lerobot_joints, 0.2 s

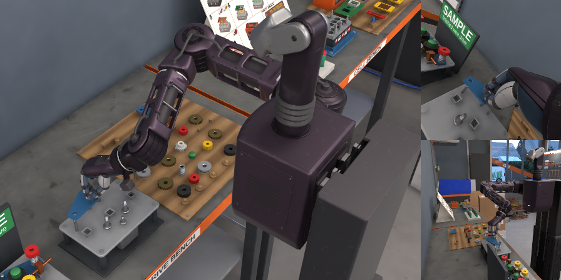R joints 94 5 -111 116 35 -74 109, 432 140 1034, 14 13 -98, 93 33 18, 0, tips 13 36 103, 22 45 106, 5 40 103, -8 35 47, -18 35 43. Torso joints 758. Base. Camera -275 717 1990, 42 -61 -67, -81 -59 3
{"j1.pos": 94.5, "j2.pos": 5.5, "j3.pos": -110.8, "j4.pos": 116.0, "j5.pos": 35.2, "j6.pos": -73.8, "j7.pos": 108.6, "grip.pos": 0, "thumb_x.pos": 12.5, "thumb_y.pos": 35.7, "thumb_z.pos": 102.6, "index_x.pos": 22.4, "index_y.pos": 45.0, "index_z.pos": 106.0, "middle_x.pos": 4.8, "middle_y.pos": 39.9, "middle_z.pos": 102.8, "ring_x.pos": -8.1, "ring_y.pos": 35.5, "ring_z.pos": 47.2, "little_x.pos": -18.2, "little_y.pos": 34.8, "little_z.pos": 42.9, "t1.pos": 758.4, "forward.pos": 0.0, "left.pos": 0.0, "turn_left.pos": 0.0}

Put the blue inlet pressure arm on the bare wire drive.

{"j1.pos": 95.8, "j2.pos": 3.4, "j3.pos": -112.5, "j4.pos": 116.7, "j5.pos": 34.2, "j6.pos": -77.6, "j7.pos": 115.6, "grip.pos": 0, "thumb_x.pos": 15.5, "thumb_y.pos": 47.4, "thumb_z.pos": 97.6, "index_x.pos": 18.1, "index_y.pos": 34.6, "index_z.pos": 101.9, "middle_x.pos": 4.6, "middle_y.pos": 36.5, "middle_z.pos": 100.9, "ring_x.pos": -8.0, "ring_y.pos": 34.9, "ring_z.pos": 47.6, "little_x.pos": -17.6, "little_y.pos": 34.0, "little_z.pos": 43.6, "t1.pos": 755.4, "forward.pos": 0.2, "left.pos": 0.1, "turn_left.pos": 0.0}
